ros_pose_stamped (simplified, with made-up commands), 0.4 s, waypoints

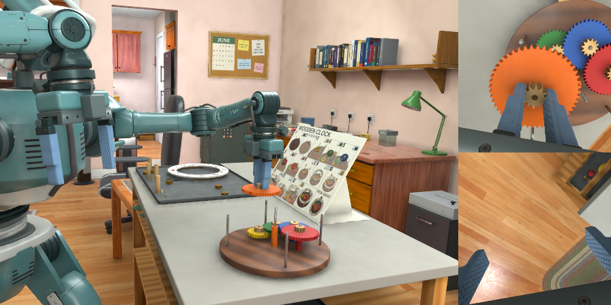R 363 -199 283, 12 0 -99, 0 100 0, 110. L 515 291 164, 0 0 -100, 81 -59 0, 21. Base. Camera 794 -694 424, -35 92 -17, 93 36 3
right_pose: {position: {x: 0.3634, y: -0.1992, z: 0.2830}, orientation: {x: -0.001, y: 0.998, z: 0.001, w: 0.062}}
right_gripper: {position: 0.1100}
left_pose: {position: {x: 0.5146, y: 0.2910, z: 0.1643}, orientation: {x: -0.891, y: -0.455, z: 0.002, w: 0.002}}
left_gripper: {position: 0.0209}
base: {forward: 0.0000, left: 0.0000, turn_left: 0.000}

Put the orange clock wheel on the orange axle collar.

right_pose: {position: {x: 0.3634, y: -0.1993, z: 0.2828}, orientation: {x: -0.001, y: 0.998, z: 0.002, w: 0.062}}
left_pose: {position: {x: 0.5664, y: 0.2401, z: 0.1582}, orientation: {x: -0.891, y: -0.454, z: -0.001, w: 0.000}}
left_gripper: {position: 0.0000}
